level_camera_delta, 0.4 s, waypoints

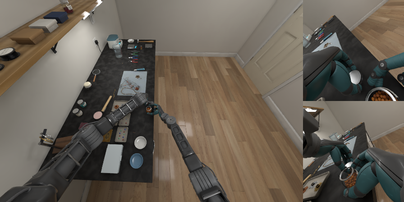R -16 744 404, -88 42 20, 22 -1 98, 55, tips 15 11 125, 24 83 126, 6 79 126, -10 40 66. L -52 756 485, -1 100 0, -10 0 -99, 39, tips 15 -19 124, 21 -73 126, 4 -72 125, -12 -73 122. Base. Head 13 57. Camera 771, 0 84 55, 100 0 0

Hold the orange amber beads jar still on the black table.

R500500500500500500489t500504500i500492500m500494500r500500500 L500500500500500500483t501485497i500509498m500506499r500506500 B500500500
